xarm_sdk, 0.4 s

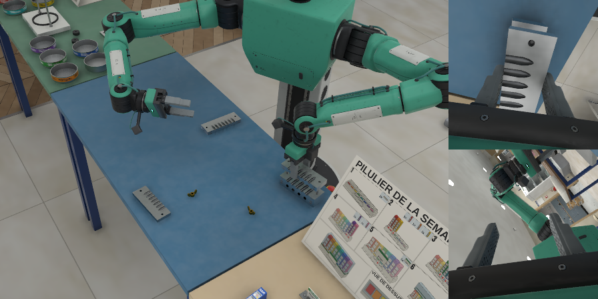R 547 -126 230, -29 96 -1, -46 -15 -88, 66. L 473 225 86, -4 1 -100, -96 28 4, 48. Camera 1559 564 1187, -64 -36 -68, -50 87 1
right.set_servo_cartesian([546.6, -125.8, 230.4, -90.4, 28.6, 16.9])
right.set_gripper_position(507)
left.set_servo_cartesian([473.4, 225.0, 85.9, 177.8, 0.2, -106.5])
left.set_gripper_position(367)

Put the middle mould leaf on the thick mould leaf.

right.set_servo_cartesian([546.2, -125.6, 230.6, -90.3, 28.6, 17.0])
left.set_servo_cartesian([470.3, 225.9, 84.8, 181.6, 0.2, -106.6])
left.set_gripper_position(269)
